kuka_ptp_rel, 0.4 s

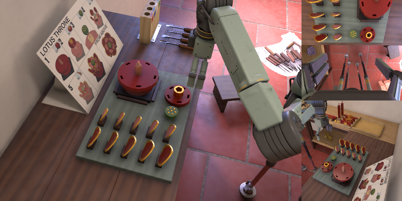R joints -70 116 56 111 51 109 124, 574 24 284, 0 0 -100, 0 -100 0, 120. Torso joints 578. Base. Camera 568 747 971, 13 -63 -76, -97 -26 5

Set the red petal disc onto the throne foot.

PTP_REL {A1 -0.09, A2 -0.07, A3 -0.05, A4 0.00, A5 0.01, A6 0.03, A7 0.07}
SET_base({forward 58.4, left -62.8, turn_left 0.02})
